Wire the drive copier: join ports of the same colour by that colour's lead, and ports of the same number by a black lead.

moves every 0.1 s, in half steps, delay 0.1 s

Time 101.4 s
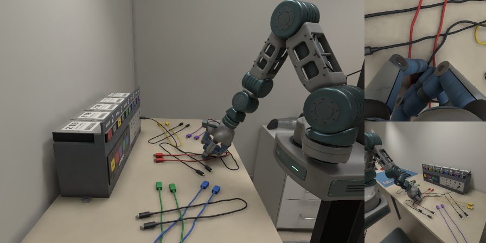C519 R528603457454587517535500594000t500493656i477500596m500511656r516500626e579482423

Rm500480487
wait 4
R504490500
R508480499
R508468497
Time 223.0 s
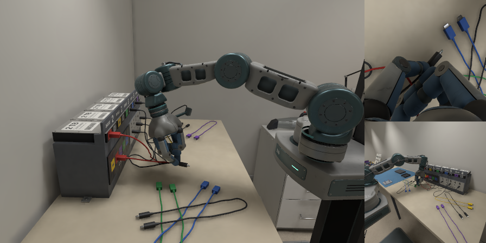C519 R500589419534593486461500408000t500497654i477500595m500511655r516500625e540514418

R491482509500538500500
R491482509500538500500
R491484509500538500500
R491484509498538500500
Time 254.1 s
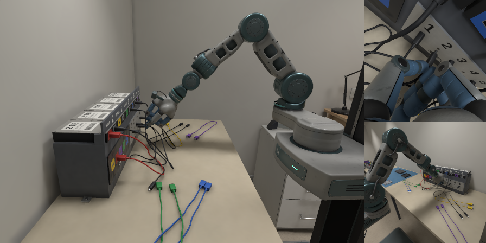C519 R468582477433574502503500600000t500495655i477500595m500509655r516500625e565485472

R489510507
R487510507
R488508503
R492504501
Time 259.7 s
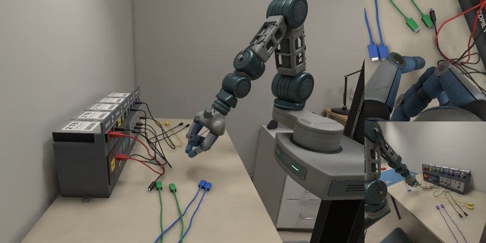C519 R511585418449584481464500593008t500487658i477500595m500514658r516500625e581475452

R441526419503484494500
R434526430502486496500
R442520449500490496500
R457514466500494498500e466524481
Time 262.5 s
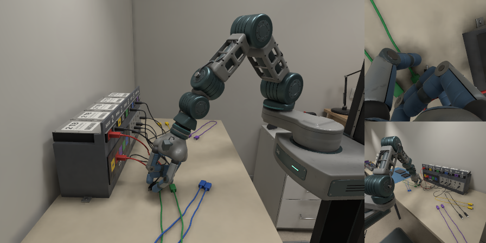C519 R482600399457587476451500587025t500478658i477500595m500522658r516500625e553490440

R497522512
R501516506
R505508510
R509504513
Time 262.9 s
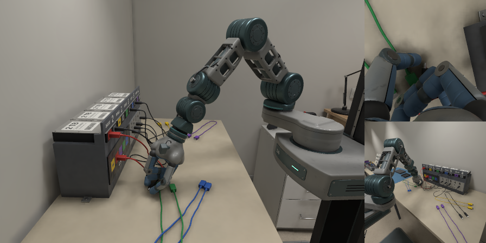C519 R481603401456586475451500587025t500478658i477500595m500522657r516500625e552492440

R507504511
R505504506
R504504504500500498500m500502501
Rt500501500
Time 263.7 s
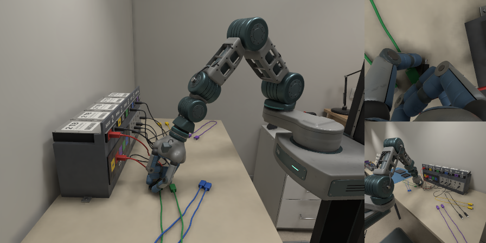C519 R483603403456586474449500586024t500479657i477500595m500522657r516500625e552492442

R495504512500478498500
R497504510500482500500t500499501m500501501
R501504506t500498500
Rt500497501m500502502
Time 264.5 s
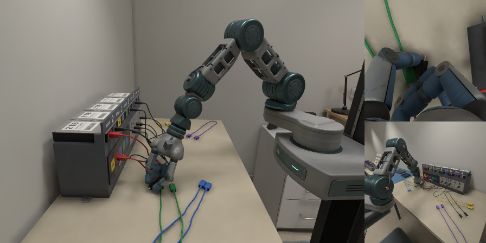C519 R482603405460586469438500578026t500476658i477500595m500521658r516500625e551492446

R500504502t500508500
Rt500511497m500493496
Rt500513495m500495497
Rt500513494m500494497
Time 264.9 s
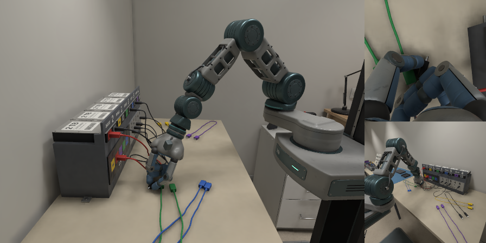C519 R482603405461586468438500578010t500486658i477500595m500514655r516500625e550492446

Rt500509496m500491496
Rt500506497m500489495
Rm500489494
hold
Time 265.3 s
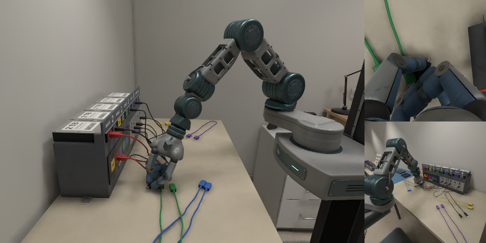C519 R482603405461586469438500578008t500489656i477500595m500516656r516500625e550492446

hold
R500490498500492500500
R502480498500484500500
R500476498500482500500
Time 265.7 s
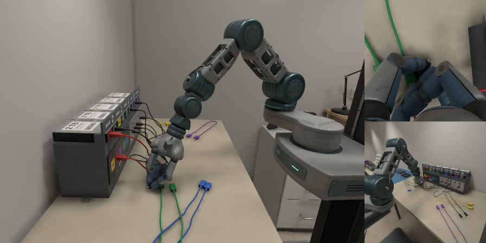C519 R482602405462586467435500576008t500488657i477500595m500515655r516500625e551492447

R500480498500486500500
R500488498500492500500
hold
hold
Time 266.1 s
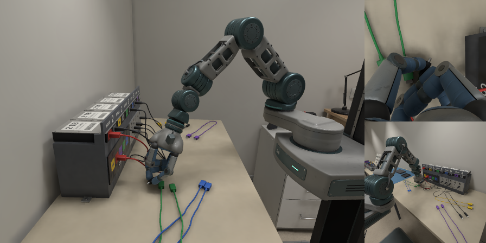C519 R483599404465586464429500570008t500488657i477500595m500515655r516500625e551491448

hold
R512496501500488500500
R524494502500476500500
R534492505500468500500
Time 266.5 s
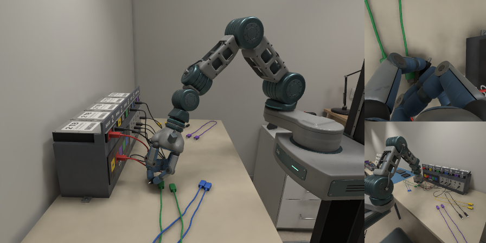C519 R485598405468587462423500564008t500488657i477500595m500515655r516500625e552490450

R536494503500464498500
R536494503500462498500
R532496505500462500500e500510520
R528500506498464500500
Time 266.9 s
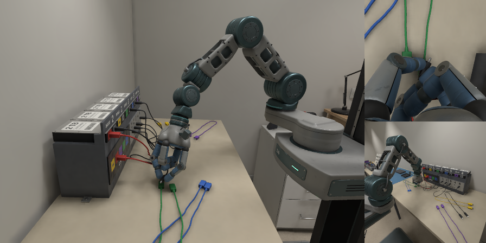C519 R493597405479587455409500541008t500488657i477500595m500515655r516500625e553490454

R528502506498462500500
R526504506500462500500
R526504506500462498500
R526502506500462498500
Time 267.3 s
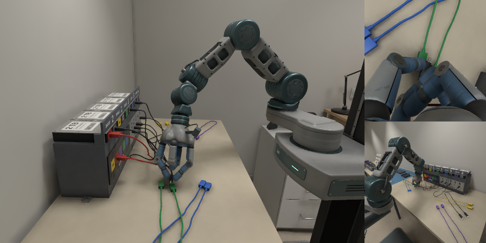C519 R499597407493587450401500514008t500488657i477500595m500515655r516500625e551492457

R526502506500462500500
R526502506500464500500
R526504506500464500500
R525506508500462500500
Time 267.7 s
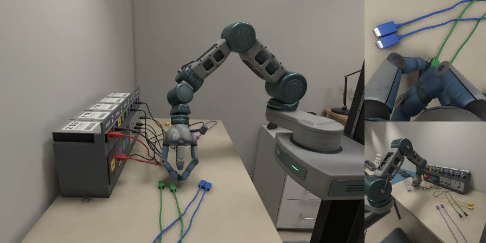C519 R505598408506587450401500487008t500488657i477500595m500515655r516500625e548494458

R523510508500462498500
R521516510500464498500
R517524512500466500500
R513522511500472500500e488526501
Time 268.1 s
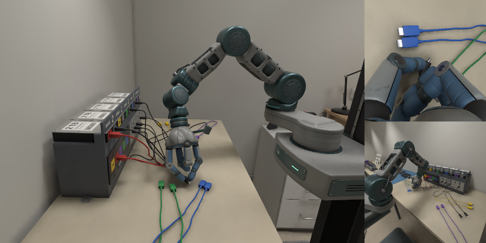C519 R510601410520587454408500460008t500488657i477500595m500515655r516500625e544498458

R509516509500480500500
hold
hold
hold
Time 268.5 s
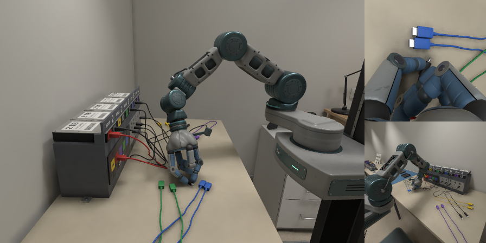C519 R511603411524586456412500452008t500488657i477500595m500515655r516500625e543501459

Rt500494500m500504500
Rt500494499
Rt500494499m500504500
Rt500496500m500504500
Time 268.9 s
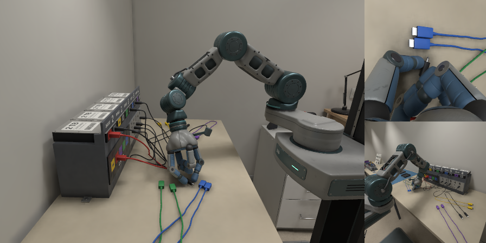C519 R511603411524587456412500452017t500483656i477500595m500518655r516500625e543501459

Rt500500501m500502500
Rm500500501
Rm500497501
Rt500501501
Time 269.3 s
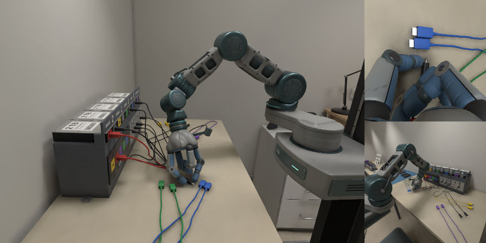C519 R511603411524587456412500453018t500482657i477500595m500519656r516500625e543501459

Rm500499501
Rt500501501m500500501
Rt500500501
hold
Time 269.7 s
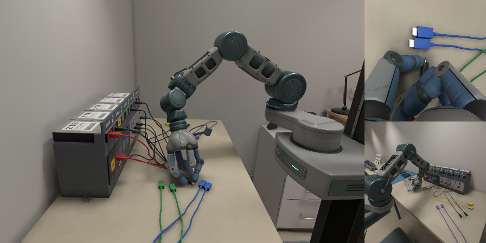C519 R511603412524587456412500453016t500483658i477500595m500518657r516500625e543500459

R498498502t500499500
R495480510t500498499
R490460521
R480456542t500500499
R471466560
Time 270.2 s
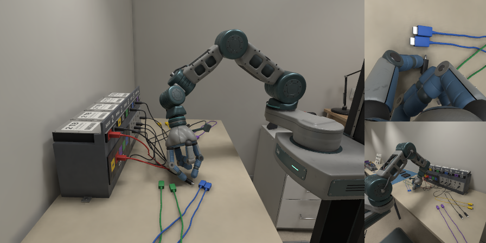C519 R509597415524587456412500453018t500482657i477500595m500518657r516500625e544498462

R473478558
R480484542t500500501m500500501
R490490521
hold
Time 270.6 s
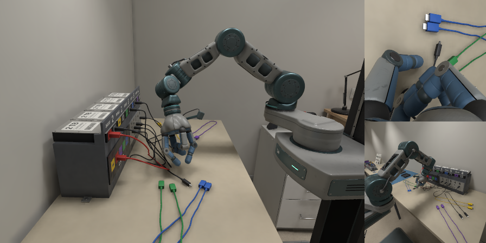C519 R504593426524587456412500453017t500482657i477500595m500518657r516500625e543498467

hold
hold
R499508488500488500500
R496516474500474500500
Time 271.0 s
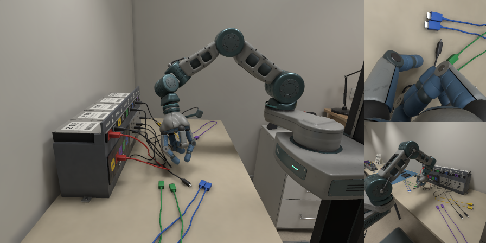C519 R504593425525586457413500450018t500482658i477500595m500518658r516500625e542498466

R493522461502466500500
R492522457502464500500
R496524459500466500500
R497528464500470500500
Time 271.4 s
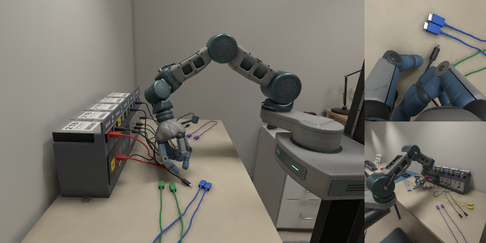C519 R503598417535587465429500430018t500482658i477500595m500518658r516500625e534504458

R502534474500482500500
R507534485500492502500
R506522495
hold
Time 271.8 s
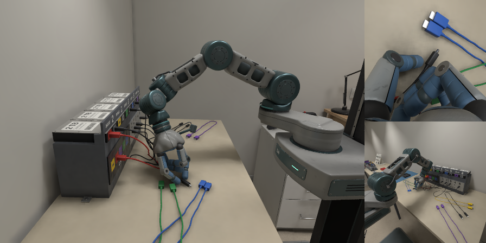C519 R504603413538587468436500423016t500483657i477500595m500518658r516500625e531508454

Rm500499500
Rt500498500
Rt500510499m500489499
Rt500521492m500477487
hold
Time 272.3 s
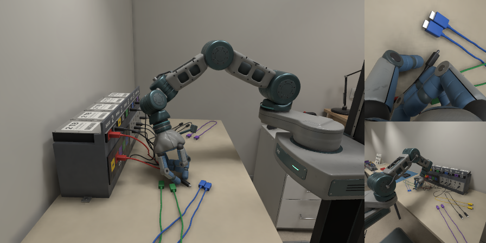C519 R504603413538587468436500423008t500487657i477500595m500514657r516500625e531508454

R500506498t500509496m500489493
Rt500508497m500490494
Rm500492495
Rt500507498m500493496
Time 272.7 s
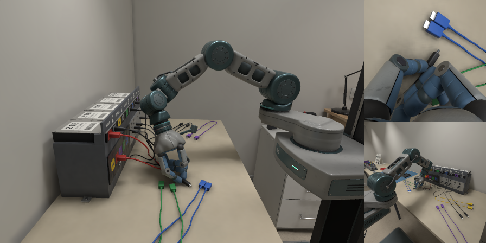C519 R504603413538587468436500423000t500494656i477500595m500513656r516500625e531508454

hold
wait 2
R500484498t500509496e506496503
R500460502t500512495
R499450506t500512494m500490495
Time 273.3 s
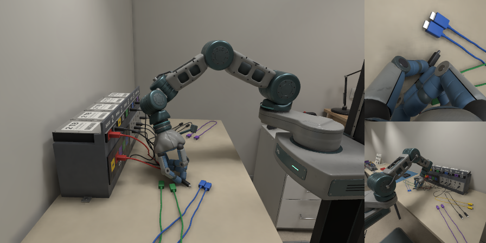C519 R504601413538587468436500423000t500495656i477500595m500514656r516500625e533506454

R499456508
R500474504
hold
Rm500488494
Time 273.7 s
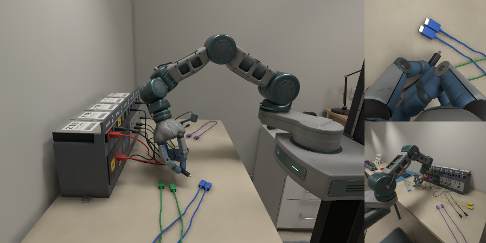C519 R504594414537587468435500424000t500496657i477500595m500515657r516500625e534503455

hold
R500500500500502498500
R500496504500512498500
R497492508500522500500
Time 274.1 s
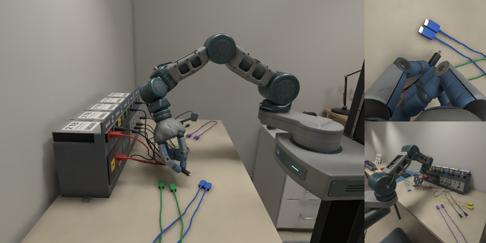C519 R504593414537587467433501426000t500496657i477500595m500515657r516500625e534503456

R499488512498532500500
R501486512498536498500
R499486514498538498500
R499486514498538500500
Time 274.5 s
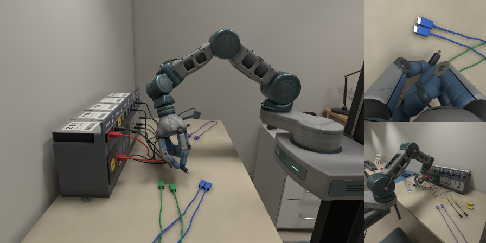C519 R503591417528586458416500445000t500496657i477500595m500515657r516500625e539498461

R501486514498540500500
R501486512498540498500
R499486512498538498500
R499486512498538500500e540484520
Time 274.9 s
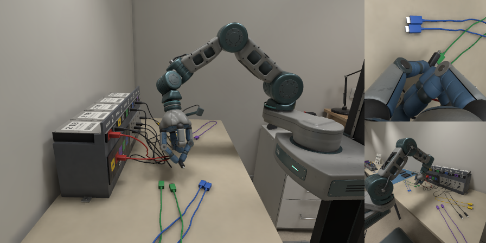C519 R503588419516585450404501471000t500496657i477500595m500515657r516500625e547492465

R501484512498538500500t500512493e545482518
R501484512498538500500t500514492
R499486510498538500500t500515492
R499484512498538500500t500516491
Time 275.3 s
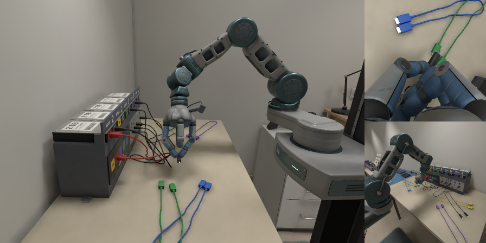C519 R502585422501585447400501500000t500497657i477500595m500516657r516500625e556488468

R501482512498538502500t500516491
R497482512498538502500t500517491
R497482512498538500500t500517490
R497480512498538500500t500517490
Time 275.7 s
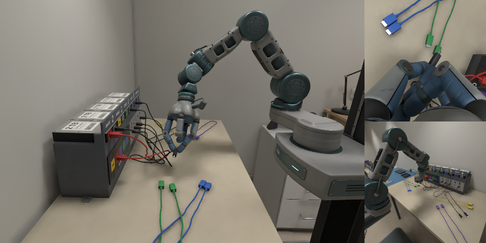C519 R502581424485584447404500528000t500499657i477500595m500518658r516500625e564483469

R497480512498538500500
R495478512498538500500t500518489
R495478514500538502500
R495478514500538502500
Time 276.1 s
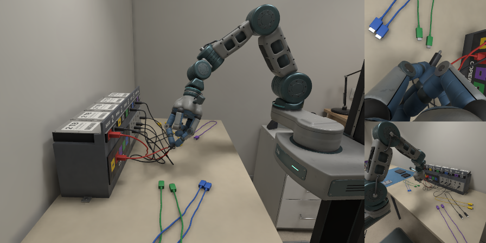C519 R500576427470583453416500554000t500500657i477500595m500519658r516500625e573478468

R493476511498538502500t500518489
R491474511498538502500
R491474513500538502500t500518489m500484492
R493474511500538500500t500518489m500482492
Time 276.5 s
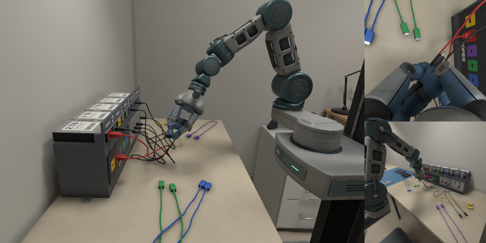C519 R498571430457582462434500575000t500501658i477500595m500520658r516500625e581474466

R491474511500538500500m500481491
R489474513500538502500t500518489m500480491
R491474513500538502500m500479490
R489474511500538502500t500518489
